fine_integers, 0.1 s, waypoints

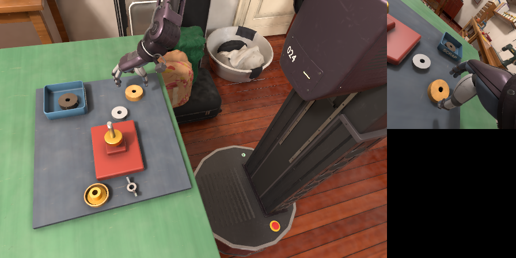R 439 -258 62, 1 0 -100, 96 -27 0, 66, tips 12 0 105, 20 79 105, 5 79 105, -8 34 55, -18 33 50. Base. Camera 473 302 653, -24 -50 -83, -95 28 10
43851,-25776,6197,24981,19042,96,6643,1205,-6,10452,1999,7895,10533,535,7899,10537,-803,3390,5516,-1752,3270,4978,0,0,0

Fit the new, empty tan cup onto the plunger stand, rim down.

43870,-25806,6108,25063,18944,88,6659,1210,-13,10454,1996,7913,10530,530,7917,10537,-807,3399,5524,-1782,3307,4959,30,-1,0
